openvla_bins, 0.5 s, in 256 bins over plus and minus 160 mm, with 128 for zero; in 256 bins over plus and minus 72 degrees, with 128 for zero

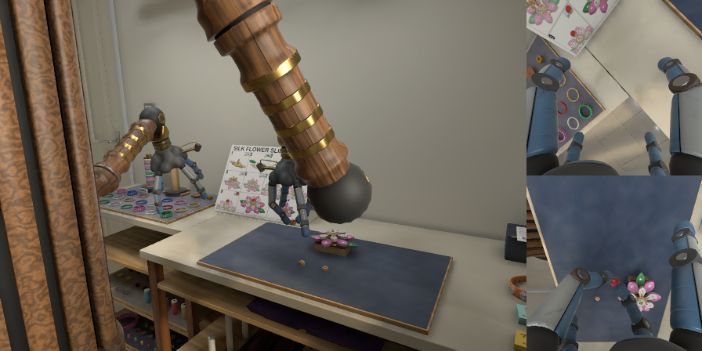R 86 125 1054, 4 98 21, 98 -7 17, 14, tips 0 -17 178, 132 0 169, 0 17 178, -128 0 171. L -298 58 1306, 22 85 48, 83 9 -55, 195, tips 0 110 179, 110 0 179, 0 -110 179, -110 0 179. Base. Camera 470, -4 -98 -21

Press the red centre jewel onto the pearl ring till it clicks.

210 128 133 128 130 128 0 128 129 128 130 128 126 128 128 128 128 128 128 128 128 128 128 128 128 255 128 128 128 128 128 128 128 128 128 128 128 128 128 128 128
